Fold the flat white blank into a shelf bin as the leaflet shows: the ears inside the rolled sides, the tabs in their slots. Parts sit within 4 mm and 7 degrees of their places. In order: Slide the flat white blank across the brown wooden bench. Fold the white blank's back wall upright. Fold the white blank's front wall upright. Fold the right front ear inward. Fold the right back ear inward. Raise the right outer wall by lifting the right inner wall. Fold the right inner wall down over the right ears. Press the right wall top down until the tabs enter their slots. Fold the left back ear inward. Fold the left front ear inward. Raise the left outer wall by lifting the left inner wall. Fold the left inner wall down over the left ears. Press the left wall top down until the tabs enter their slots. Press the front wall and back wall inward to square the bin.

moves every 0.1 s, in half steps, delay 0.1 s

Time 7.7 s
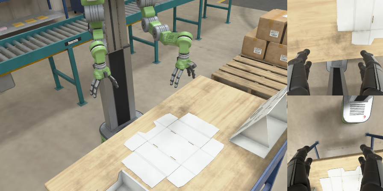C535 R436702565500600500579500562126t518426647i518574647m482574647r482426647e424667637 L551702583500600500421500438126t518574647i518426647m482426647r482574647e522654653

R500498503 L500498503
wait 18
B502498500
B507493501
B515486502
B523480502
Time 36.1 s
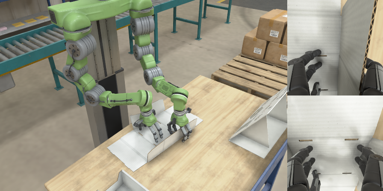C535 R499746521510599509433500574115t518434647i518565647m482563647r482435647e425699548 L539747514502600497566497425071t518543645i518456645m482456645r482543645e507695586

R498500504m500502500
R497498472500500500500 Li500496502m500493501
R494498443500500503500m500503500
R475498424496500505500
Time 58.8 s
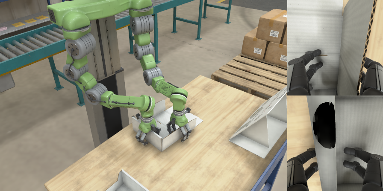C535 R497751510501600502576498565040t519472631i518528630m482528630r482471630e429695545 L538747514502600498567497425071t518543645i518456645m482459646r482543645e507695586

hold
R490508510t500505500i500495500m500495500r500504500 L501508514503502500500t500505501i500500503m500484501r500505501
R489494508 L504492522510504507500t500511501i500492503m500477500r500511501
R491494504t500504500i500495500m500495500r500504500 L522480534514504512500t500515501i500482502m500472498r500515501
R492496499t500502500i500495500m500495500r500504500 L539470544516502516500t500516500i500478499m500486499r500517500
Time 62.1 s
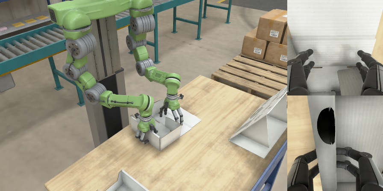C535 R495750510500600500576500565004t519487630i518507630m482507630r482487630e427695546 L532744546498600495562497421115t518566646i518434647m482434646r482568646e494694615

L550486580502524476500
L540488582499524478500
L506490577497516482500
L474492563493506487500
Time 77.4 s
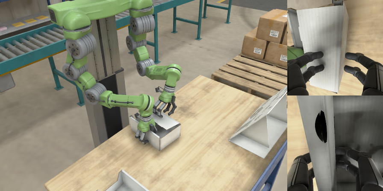C535 R495750510499600500576501565004t518486630i518506630m482507629r482486630e427695546 L518728534476595479571532563049t518530630i518465632m482465632r482530630e496693611

Lm500502499
Ri499481489m499479483r499526480 Li500502499
Ri499481489m499479483r499526480 Li500503499m500502499
Ri499481488m499479483r499526479 Lm500502500
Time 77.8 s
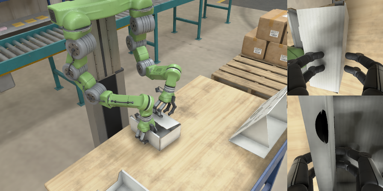C535 R495750510499600500576501565004t518486630i518506630m482507630r482486630e427695546 L518728534476595479571532563047t518530630i518467631m482468631r482530630e496693611

L502506503502500496500i500503500m500502500
Ri499481488m499479483r499526479 L498516501507500493500
Ri499481488m499479483r499526479 L497524500512500486500m500502500
Ri499481488m499479483r499526479 L497526500517500483500i500502500
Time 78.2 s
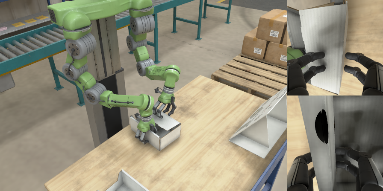C535 R495750510499600500576501565004t518486630i518506630m482507630r482486630e427695546 L517731534481597483572525564045t518530630i518469631m482469630r482530630e496694610

Ri499481488m499479483r499526479 L498524501518500480500i500502500
Ri499481488m499479483r499526479 L497526500518502480500
Ri499481488m499479483r499526479 L497526500516500484500m500500501
Ri499481488m499479483r499526479 L501518502510500490500
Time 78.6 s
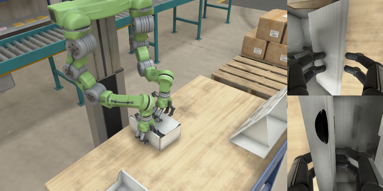C535 R495750510499600500576501565004t518486630i518506630m482507630r482486630e427695546 L517735534494600495574508566043t518530630i518471630m482471630r482530630e497693607

Ri499481488m499479483r499526479 Lm500499501
Ri499481488m499479483r499526479 Li500499501
Ri499481488m499479483r499526479 Li500499502m500499501
Rt501515490i499481489m499479483r499526479 L502510503t500496500i500499501m500500501r500497500
Ri498481489m499479483r499526479 L504532505504500495500t500490500r500491500
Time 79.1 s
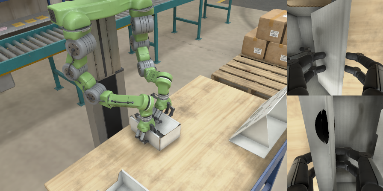C535 R495750510499600500576501565004t518486630i518506630m482507630r482486630e427695546 L517736534496600496575506566044t518530630i518470630m482470630r482530630e497693607

Ri498481489m499479483r499526479 L505552506507500493500t500488500r500488500
Ri498481488m499479483r499526479 L505560506507500493500t500501500r500488500
Ri499481488m499479483r499526479 L503558508505500494500t500501499i500507498m500508498r500497498
Ri499481488m499479483r499526479 L504542505505500494500t500495496i500518493m500518492r500489493
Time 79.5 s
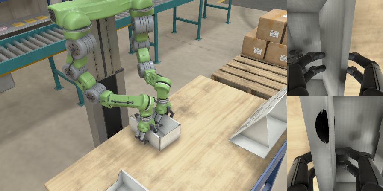C535 R495750510499600500576501566004t519486630i518506630m482507630r482486630e427695546 L518745535500600500575500567039t518524630i518470630m482469631r482522631e496696607

Ri499481488m499479483r499526479 L504522505t500487493i500524488m500525487r500480487
Ri499481488m499479483r499526478 L505508506498500501500t500488494i500520490m500520490
Ri499481488m499479483r499526479 L509504509496500505500t500491496i500516493m500517492
Ri499481489m499479484r499526479 L509502509495500506500m500514494r500483493
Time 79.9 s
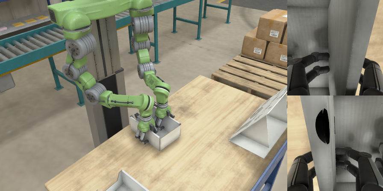C535 R495750510499600500576501565004t520486630i518507630m482507630r482486630e427695546 L519749535502600501574498567021t518519627i518481626m482481626r482518626e496697608

Ri499481489m499479484r499526479 L507500510495502506500t500496499i500509496m500510495r500486494
Ri499481489m499479484r499526479 L507500510495502506500r500489495
Ri499481488m499479483r499526478 L509500509495500506500t500500501r500490496
Ri499481488m499479483r499526478 L510500510495500506500t500499500i500507496
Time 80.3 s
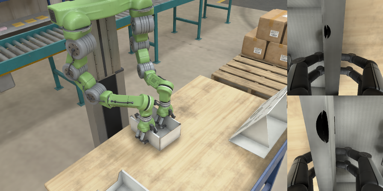C535 R495750510500600500576500565004t520486630i518507630m482507630r482487630e427695546 L520749537497600497575505566010t518513625i518487625m482487625r482511624e496698610

L510500510
L507500510t500492498i500515494m500516493r500486495
Lt500489497i500518492m500518492r500484493
Lr500484493
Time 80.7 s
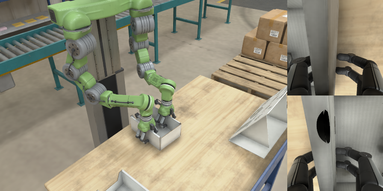C535 R495750511500600500576500566004t520487630i518507630m482507630r482487630e427695546 L521749537494600495574508566007t518510624i518487626m482487626r482509624e496698611

R498500501 L498500501i500519489m500519489r500483490
Lm500519488
hold
hold
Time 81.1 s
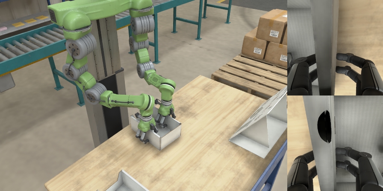C535 R495750511500600500575500566004t520487630i518507630m482507630r482487630e427695546 L521749537494600495574508566005t518508626i518487628m482487628r482508627e496698611

hold
R497502500 L502502503t500494496i500516489m500517489r500485490
R496502498 L504502505t500494497i500515491m500516490r500486491
L498504501504500495500t501495497i500514491m500515491r500487492
L494502495509500491500t501496498i500514492r500488493
L492502496507502493500i500513493m500513492
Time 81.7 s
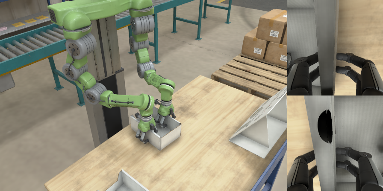C535 R495750511500600500575500566004t520487630i518507630m482507630r482487630e427695546 L521749537497600497574505567005t519509626i518488628m482487628r482509627e496698611

Li500512493
Li500511494m500511493
L497504500
R498504501t499511493i499485492m499483489r499521485 Lt500496498i500508496m500508495r500490495
R496504498t500504498i500494498m500494497r500508496 L496504498502500499500t500499499i500503498m500503498r500496498
R492504496500498500500t500499500i500500501m500501500r500500501 L493504497503500498500t500501500i500499500m500499500r500500501
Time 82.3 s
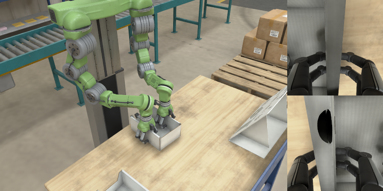C535 R495750510500600500576500565004t519487630i518507630m482507630r482487630e427695546 L521749537499600499575502566005t519510627i518488628m482488628r482510627e496697609

R493504500t500498500i500501500r500499500 L493502497t500501500r500501500
R495504506t500498500i500502500m500502500r500498500 L495504496t500502500i500498500m500498500r500502500
R494506512t500498500i500502500m500502500r500498500 L495508496t500503500i500497500m500497500r500502500
R493508515t500495500i500508500m500507500r500495500 L493514497t500507501i500494501m500494501r500506501
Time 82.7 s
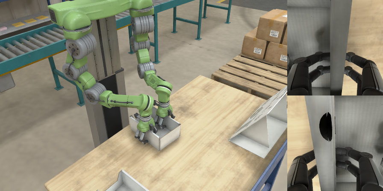C535 R494750510500600500575500566009t519484631i518509631m482509630r482484631e426695546 L520750536500600500575500566010t519512627i518487628m482487628r482512627e496698609

R495514514t500489500i500516500m500514500r500489499 L494518499t500514503i500488502m500488502r500514502
R495522511t500484501i500517500m500517501r500484499 L496522501t500517504i500488502m500488502r500518502
Rt499491501r500489500 L497522502t500510504r500512502
Rt499499500m500507500r500497500 Lt500503502r500504501
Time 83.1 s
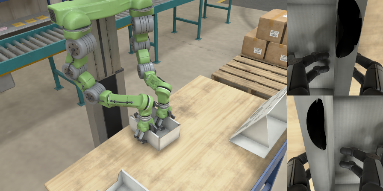C535 R494751512500600500575500566033t519473631i518522631m482521630r482474630e426695547 L519751535500600498575501566033t519526630i518477629m482477630r482524629e496698609

Ri500504500m500504500r500502500 Lt499499500i500497501
Rt500502499i500504500m500504500 Li500496501m500497500
Ri500505500m500504500r500502500 Lt500499499m500497501
Rm500505500 Lm500497501
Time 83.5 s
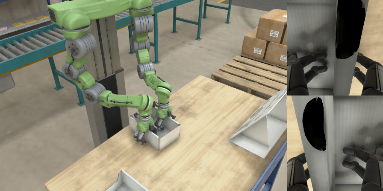C535 R494751512500600501575500566038t518472631i518526631m482526631r482471631e426696547 L519751535500600498575502566039t518529631i518474630m482474630r482528630e496698609

R496516508i500505500 L497518502i500497501m500497501
R492502506500502500500 L496504501504502499500i500496500m500497500
R489484505499504498500m500504500 L496484498503504498500
R491456501495502496500m500504500 L500456500
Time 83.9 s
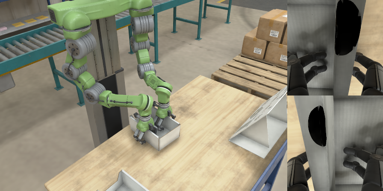C535 R493750512499600501576500565040t519472631i518528631m482528631r482472631e425695547 L519750535499600499576502565041t519528631i518471631m482471631r482528630e496698609

R493428500494500495500 L502430503498500494500
R494410502490500493500m500501500 L500410507493500490500i500499500
R492400506489500491500i500498500m500498500 L502400503492500489500i500502500m500501500
R479412525490500493500m500497500 L520414480491500491500m500502500
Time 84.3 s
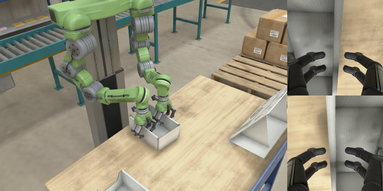C535 R491735512504600496576500565043t519472631i518531631m482531631r482472631e422690549 L519734536504600495576501565043t519528631i518469631m482470631r482528630e496693610

R463432544491500494500 L538434453493500493500
R452464567 L542464425
R446490583i500499500 L535488408i500501500
R448504592 L515498398
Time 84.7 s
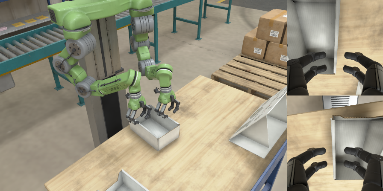C535 R485722521508599490576500565041t519472631i518529631m482528631r482472631e413688553 L526723526507599491576500565041t519528631i518471631m482472631r482528630e499689600

R454506597e428492493 L494498396
R459508596 L483498394
R466514586 L480498396
R479534557 L480502401
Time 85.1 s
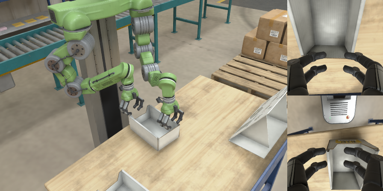C535 R475723540508599490576501565040t519472631i518528631m482528631r482472631e398686551 L527722504508599492576499565040t519528631i518472631m482472631r482528630e503685579

R493548525 L484512413
R501534509 L487530445500500503500
R501514504502500499500 L489546481502500503500
R504514499 L488546504502500503500
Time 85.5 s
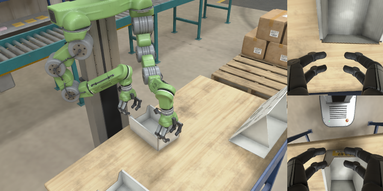C535 R473730547507599491576500565040t519472631i518528631m482528631r482472631e395690548 L523725485507599493576499565040t519528631i518472631m482472631r482528630e504681564

R510522493 L488536514501500504500
R513518488 L485520521e496510518
R514508485 L485508521
R509502489
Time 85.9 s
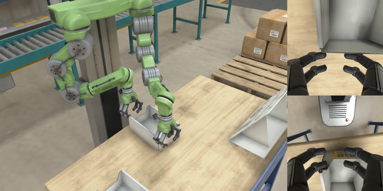C535 R475734545508599491576500565040t519472631i518528631m482528631r482472630e396692550 L520733487505600494576500565040t519528631i518472631m482472631r482528630e503683566

L495502506
hold
hold
R486478508t500497500i500503500m500503500r500496501 L515480497499500498500t500502500i500497500m500497500r500503501
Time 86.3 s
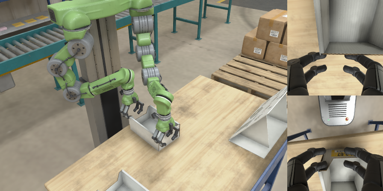C535 R475734544508599491576500564040t519472631i518528631m482528631r482472630e396692550 L519733488505600494576500564040t519529631i518472631m482472631r482528630e503684567

R469454508t500493504i500509506m500508506r500489507 L531458495498500497500t499507505i500490507m500491506r500508507
R460440482t500490510i500513513m500513513r500484514e474476511 L539440516495498496500t499511510i500485513m500487513r500514514e508490494
R458438449t500488514i500508512m500508512r500492512 L542436548494498495500t500512513i500492511m500492511r500508511
R463454421498500501500i500506508m500506508r500495507e496488557 L547454575i500494507m500494507r500506507
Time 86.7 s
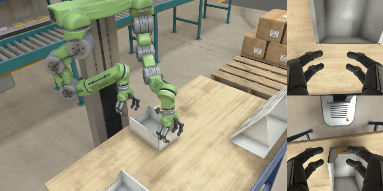C535 R469724541509599491576499565061t519463638i518539640m482539640r482459641e392688551 L526724490507599492576500565062t518538639i518460641m482461640r482540641e505682566

R468476405497500500500t500495505e522506565 L549478593498500497500t501505505m500497503r500502503
R472488397t500497501 L550492597t500501502i500499502m500498502
R473490394496500501500t500501499 L550496597t500499500
R473492401t500501499 L549498595t500499499
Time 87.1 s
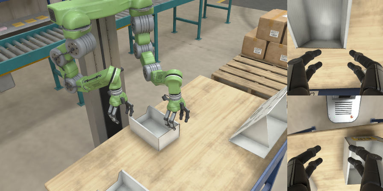C535 R462719520510599491576498565071t519455646i518543645m482543645r482456645e395687564 L536719509508599489576501565071t519544646i518457645m482457645r482543645e506685581

R476492419496502501500 L547498597502500499500
R485494452 L547496597
L546496595500500497500
R497500500 L540496587
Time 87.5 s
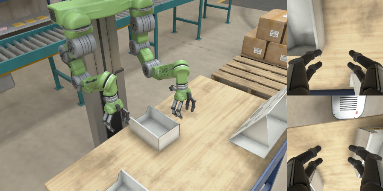C535 R458718506509599490576500565070t519457645i518543645m482543645r482456645e406686566 L548718532509599488576500565070t519543645i518457645m482457645r482543645e505688598

L531498571
L519498540
L508500514
hold
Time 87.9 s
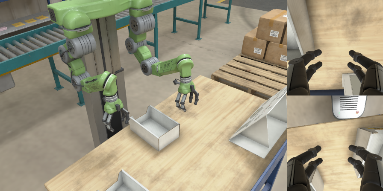C535 R458718506509599489576500564070t519457645i518543645m482543645r482456645e405686566 L553718541510599489576500565070t519543645i518457645m482457645r482543645e503687603

L498500501500500500500
L498500501
hold
hold
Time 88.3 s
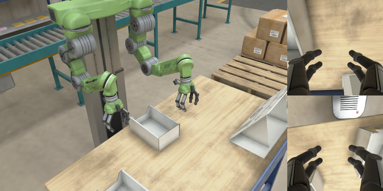C535 R458718506509599489576500564070t519457645i518543645m482543645r482456645e405686566 L553718541509599489576500565070t519543645i518457645m482457645r482543645e503688603

hold
hold
R500498503
hold
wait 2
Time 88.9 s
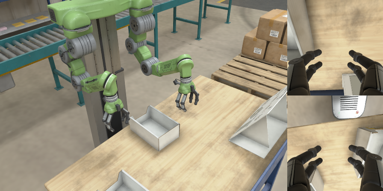C535 R458718506509599489576500564070t519457645i518543645m482543645r482456645e405686566 L553718541509599489576500565070t519543645i518457645m482457645r482543645e503688603

hold
R498500501
hold
hold
